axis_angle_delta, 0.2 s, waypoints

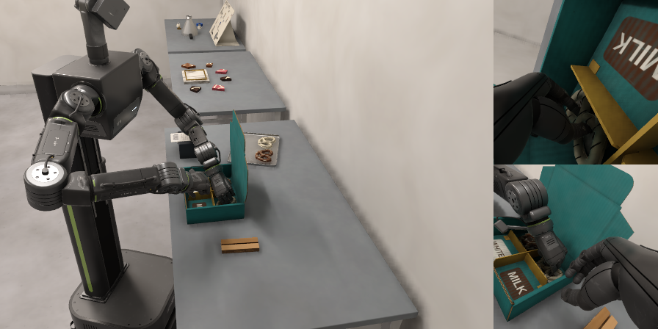R 443 -198 167, -9 32 -94, 60 77 21, 14, tips 13 26 105, 20 52 105, 6 52 105, -8 34 56, -18 33 50. L 500 -45 16, 38 15 -91, -42 91 -3, 4, tips 12 -28 105, 13 -52 105, 6 -37 56, -9 -34 51, -18 -34 45. Base. Camera 805 -1187 945, -17 82 -54, 97 22 3

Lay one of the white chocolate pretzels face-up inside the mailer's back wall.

right position: 0.0 0.0 0.0; rotation: -0.95 -0.30 -0.01 0.1; gripper: 1.3; thumb: 0.0 0.0 0.0; index: 0.0 0.0 0.0; middle: 0.0 0.0 0.0; ring: 0.0 0.0 0.0; little: 0.0 0.0 0.0
left position: 0.0 0.0 0.0; gripper: 0.0; thumb: 0.0 -0.2 -0.1; index: 0.0 0.2 -0.1; middle: 0.0 0.0 0.0; ring: 0.0 0.0 0.0; little: 0.0 0.0 0.0
base: 0.0 0.0 0.0
